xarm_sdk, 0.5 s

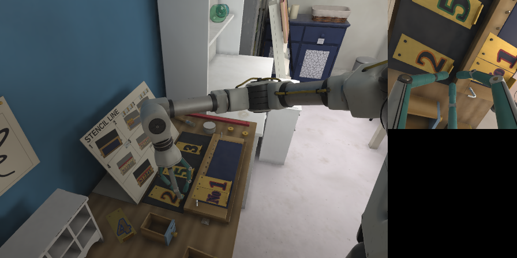R 513 -117 50, -22 0 -98, -98 -1 22, 18, tips 0 -15 200, 13 8 200, -13 8 200. Base. Camera 257 343 716, 32 -73 -60, -92 -39 -2
arm.set_servo_cartesian([513.1, -116.8, 50.0, 167.4, -0.1, -89.6])
arm.set_gripper_position(87)
arm.move_thumb(0.0, -15.4, 199.7)
arm.move_index(13.0, 7.9, 199.6)
arm.move_middle(-13.3, 7.8, 199.6)
base.move(0.0, 0.0, 0.0)

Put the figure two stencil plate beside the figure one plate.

arm.set_servo_cartesian([512.6, -117.5, 37.1, 173.2, -0.2, -89.9])
arm.move_thumb(0.0, -15.3, 199.7)
arm.move_index(13.2, 8.0, 199.7)
arm.move_middle(-13.2, 7.8, 199.6)
base.move(0.0, 0.1, 0.0)
